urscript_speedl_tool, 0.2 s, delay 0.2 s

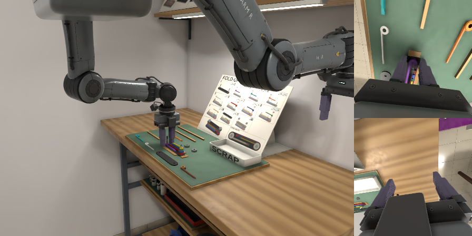R 466 228 780, 0 100 0, 51 0 -86, 94. L -39 421 1111, 0 100 0, 86 1 51, 30. Base. Camera 452, 0 28 96, 100 0 0

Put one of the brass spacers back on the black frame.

speedl(in_tool([0.000, 0.000, 0.000, 0.00, 0.00, 0.00]), a=5) # right
rq_move(0) # right
speedl(in_tool([0.000, 0.000, -0.137, 0.00, 0.00, 0.00]), a=5) # left
rq_move(173) # left
set_base([0.000, 0.000, 0.00])
